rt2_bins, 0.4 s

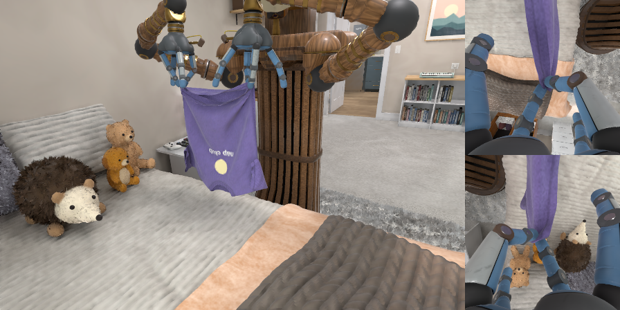R 554 -158 494, 14 -1 -99, 82 -56 12, 0, tips 0 -25 178, 116 0 177, 0 -6 176, -115 0 177. L 519 154 495, 14 0 -99, -69 -72 -9, 0, tips 0 18 178, 116 0 177, 0 -1 178, -116 0 177. Base. Camera 1304 660 618, -74 -56 -37, -59 81 -7

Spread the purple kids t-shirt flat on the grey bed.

0 128 128 128 128 128 128 255 128 128 128 128 128 128 128 128 128 128 128 128 128 128 128 128 128 128 255 128 128 128 128 128 128 128 128 128 128 128 128 128 128 128
